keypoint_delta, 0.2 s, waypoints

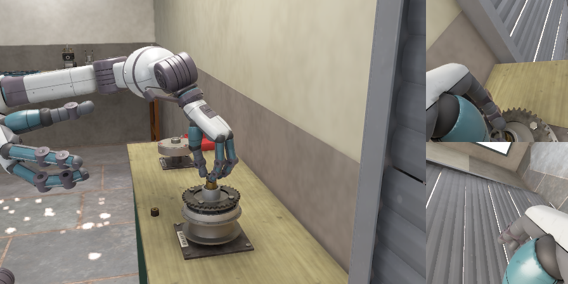R -212 182 631, 99 -11 7, 11 41 -91, 119, tips 21 -14 152, 30 130 154, 6 130 155. L -9 362 931, -2 100 2, -83 -2 55, 13, tips 21 -39 153, 29 -72 154, 6 -74 154. Base. Camera 541, 0 30 96, 100 1 0

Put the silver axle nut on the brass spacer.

R501500500500501499499501499t500500500i500500500m500500500 L500501501516500496485499501t499490498i501503498m501505499 B500500500
